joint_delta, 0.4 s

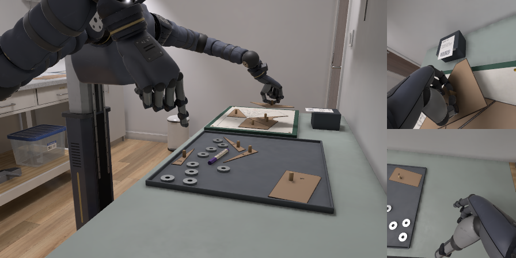R joints 10 68 19 100 84 -101 35, 426 -456 255, -26 48 -84, 88 -23 -41, 72, tips 15 -12 123, 15 106 124, 6 44 75, -10 40 66, -21 39 60. L joints 52 78 -68 107 42 -65 75, 514 457 104, 0 0 -100, -83 -56 0, 1, tips 17 -34 106, 19 -57 108, 7 -44 68, -10 -42 60, -21 -41 54. Torso joints 713. Base. Camera 687 -977 363, -34 90 -26, 94 35 0

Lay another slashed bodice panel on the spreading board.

R499500501500500500500500t500500500i500500500m500500500r500500500l500500500 L515485495462490409617499t500498499i500503498m500500500r500500500l500500500 B500500500
